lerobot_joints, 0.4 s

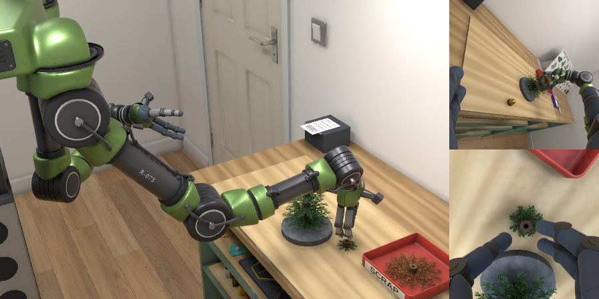R joints 4 32 69 28 -71 135, 709 -218 67, 0 0 -100, -78 -62 0, 27, tips 0 -22 145, 12 22 147, -12 22 147. L joints 49 -12 113 113 -102 67, 448 288 222, 81 -54 -22, -19 -61 77, 126, tips 0 75 145, 12 -74 147, -12 -74 147. Torso joints 621. Base. Camera -57 -1266 1005, 34 81 -48, 91 -41 -6
{"right_j1.pos": 4.2, "right_j2.pos": 31.6, "right_j3.pos": 69.3, "right_j4.pos": 27.6, "right_j5.pos": -71.1, "right_j6.pos": 135.2, "right_grip.pos": 21, "right_thumb_x.pos": 0.0, "right_thumb_y.pos": -22.3, "right_thumb_z.pos": 145.1, "right_index_x.pos": 11.5, "right_index_y.pos": 21.6, "right_index_z.pos": 146.7, "right_middle_x.pos": -11.5, "right_middle_y.pos": 21.8, "right_middle_z.pos": 146.8, "left_j1.pos": 49.4, "left_j2.pos": -12.0, "left_j3.pos": 113.1, "left_j4.pos": 112.7, "left_j5.pos": -102.3, "left_j6.pos": 67.4, "left_grip.pos": 100, "left_thumb_x.pos": 0.0, "left_thumb_y.pos": 75.2, "left_thumb_z.pos": 145.4, "left_index_x.pos": 11.5, "left_index_y.pos": -74.1, "left_index_z.pos": 146.5, "left_middle_x.pos": -11.5, "left_middle_y.pos": -74.1, "left_middle_z.pos": 146.5, "t1.pos": 621.5, "forward.pos": 0.0, "left.pos": 0.0, "turn_left.pos": 0.0}

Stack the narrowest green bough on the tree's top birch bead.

{"right_j1.pos": 4.1, "right_j2.pos": 31.2, "right_j3.pos": 66.3, "right_j4.pos": 27.9, "right_j5.pos": -67.8, "right_j6.pos": 134.1, "right_grip.pos": 16, "right_thumb_x.pos": 0.0, "right_thumb_y.pos": -18.8, "right_thumb_z.pos": 146.1, "right_index_x.pos": 11.5, "right_index_y.pos": 17.1, "right_index_z.pos": 146.7, "right_middle_x.pos": -11.5, "right_middle_y.pos": 16.8, "right_middle_z.pos": 146.8, "left_j1.pos": 49.4, "left_j2.pos": -11.9, "left_j3.pos": 113.0, "left_j4.pos": 112.7, "left_j5.pos": -102.3, "left_j6.pos": 67.4, "left_grip.pos": 100, "left_thumb_x.pos": 0.0, "left_thumb_y.pos": 75.2, "left_thumb_z.pos": 145.4, "left_index_x.pos": 11.5, "left_index_y.pos": -74.1, "left_index_z.pos": 146.5, "left_middle_x.pos": -11.5, "left_middle_y.pos": -74.1, "left_middle_z.pos": 146.5, "t1.pos": 621.4, "forward.pos": 0.1, "left.pos": 0.0, "turn_left.pos": 0.0}
